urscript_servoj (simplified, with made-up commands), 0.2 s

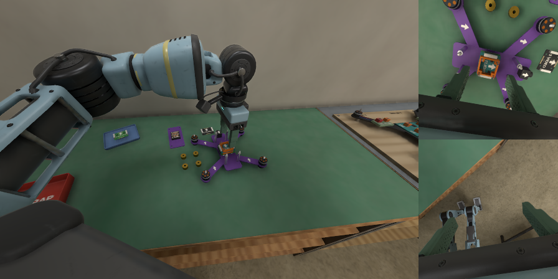R joints 27 122 29 122 128 -89 42, 365 -339 206, 0 0 -100, 0 -100 0, 110. L joints 133 21 -92 86 -79 92 10, 549 79 85, 0 -1 -100, 82 58 -1, 61. Torso joints 331. Base. Head 19 44. Camera 216 27 386, 68 24 -69, 33 -95 0
right: servoj([0.4648, 2.1271, 0.5022, 2.1349, 2.2345, -1.5619, 0.7323])
right: rq_move(0)
left: servoj([2.3286, 0.3713, -1.6125, 1.5011, -1.3845, 1.6096, 0.1732])
left: rq_move(114)
set_torso([0.331])
set_base([0.000, 0.000, 0.0000])
set_head([0.3317, 0.7607])

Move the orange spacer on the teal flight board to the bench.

left: servoj([2.2993, 0.3766, -1.6260, 1.5165, -1.4102, 1.5828, 0.1749])
left: rq_move(130)
